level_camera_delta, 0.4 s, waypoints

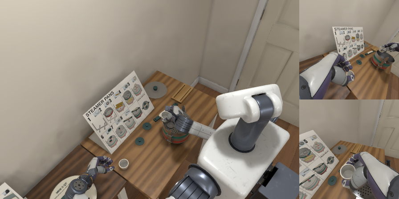R 63 1045 774, -57 77 29, 46 1 89, 48, tips 15 14 124, 24 76 125, 6 77 125, -10 42 56, -22 42 51. L -209 1031 481, 70 65 31, 41 0 -91, 16, tips 15 -31 124, 21 -62 125, 4 -62 125, -12 -63 122, -28 -65 110. Base. Camera 1233, -2 76 65, 100 3 0

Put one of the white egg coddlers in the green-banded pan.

R533561521500513500485t501514498i499493499m500491498r500500500l501500501 L500500500500500500501t500500500m500501500l500500500 B500500500
